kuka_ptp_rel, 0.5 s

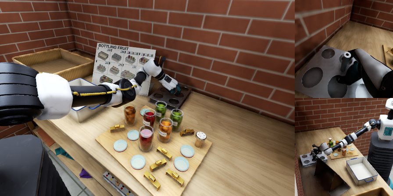R joints 45 49 35 -9 -79 124, 366 -816 53, 25 -39 -89, -84 -54 0, 57, tips 15 11 124, 24 83 125, 6 83 125, -10 40 66, -22 39 60. Torso joints 278. Base. Camera -282 -323 525, 74 -36 -56, -41 -91 4

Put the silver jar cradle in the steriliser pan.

PTP_REL {A1 1.94, A2 -1.49, A3 -5.82, A4 -2.32, A5 4.34, A6 1.39}
GRIP(57.6)
